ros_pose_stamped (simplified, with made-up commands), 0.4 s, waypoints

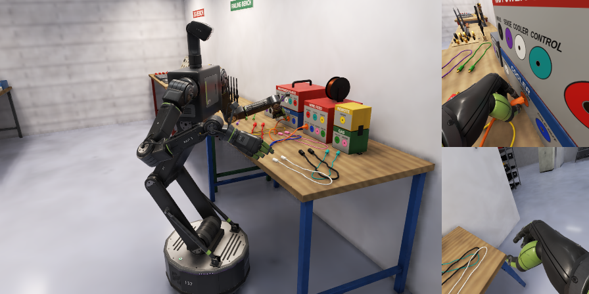R 457 -358 1021, 43 67 -61, 84 -55 -1, 19, tips 15 23 124, 15 71 125, 6 43 74, -10 40 66, -22 39 59. L 343 680 861, 47 32 -82, 54 -84 -2, 3, tips 13 -34 123, 15 -60 126, 7 -45 63, -10 -43 55, -22 -42 51. Base. Camera 722 -1475 1457, -35 87 -34, 93 36 -5
right_pose: {position: {x: 0.4565, y: -0.3579, z: 1.0207}, orientation: {x: -0.791, y: -0.424, z: -0.386, w: 0.214}}
right_gripper: {position: 0.0191}
right_thumb: {thumb_x: 0.0149, thumb_y: 0.0230, thumb_z: 0.1245}
right_index: {index_x: 0.0153, index_y: 0.0709, index_z: 0.1252}
right_middle: {middle_x: 0.0061, middle_y: 0.0432, middle_z: 0.0742}
right_ring: {ring_x: -0.0098, ring_y: 0.0400, ring_z: 0.0660}
right_little: {little_x: -0.0216, little_y: 0.0387, little_z: 0.0594}
left_pose: {position: {x: 0.3425, y: 0.6796, z: 0.8605}, orientation: {x: -0.916, y: -0.269, z: -0.282, w: 0.091}}
left_gripper: {position: 0.0031}
left_thumb: {thumb_x: 0.0126, thumb_y: -0.0342, thumb_z: 0.1231}
left_index: {index_x: 0.0155, index_y: -0.0595, index_z: 0.1261}
left_middle: {middle_x: 0.0067, middle_y: -0.0450, middle_z: 0.0628}
left_ring: {ring_x: -0.0103, ring_y: -0.0435, ring_z: 0.0555}
left_little: {little_x: -0.0220, little_y: -0.0421, little_z: 0.0507}
base: {forward: 0.0000, left: 0.0000, turn_left: 0.000}

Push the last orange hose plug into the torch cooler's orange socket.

right_pose: {position: {x: 0.4579, y: -0.3569, z: 1.0204}, orientation: {x: -0.792, y: -0.424, z: -0.386, w: 0.212}}
right_gripper: {position: 0.0195}
right_thumb: {thumb_x: 0.0149, thumb_y: 0.0232, thumb_z: 0.1240}
right_index: {index_x: 0.0152, index_y: 0.0710, index_z: 0.1253}
right_middle: {middle_x: 0.0065, middle_y: 0.0434, middle_z: 0.0737}
right_ring: {ring_x: -0.0099, ring_y: 0.0401, ring_z: 0.0654}
right_little: {little_x: -0.0214, little_y: 0.0387, little_z: 0.0594}
left_pose: {position: {x: 0.3542, y: 0.6823, z: 0.8628}, orientation: {x: -0.916, y: -0.261, z: -0.291, w: 0.090}}
left_gripper: {position: 0.0000}
left_thumb: {thumb_x: 0.0196, thumb_y: -0.0647, thumb_z: 0.1087}
left_index: {index_x: 0.0227, index_y: -0.0232, index_z: 0.1067}
left_middle: {middle_x: 0.0065, middle_y: -0.0451, middle_z: 0.0625}
left_ring: {ring_x: -0.0098, ring_y: -0.0432, ring_z: 0.0556}
left_little: {little_x: -0.0213, little_y: -0.0411, little_z: 0.0509}
base: {forward: 0.0001, left: 0.0005, turn_left: -0.001}
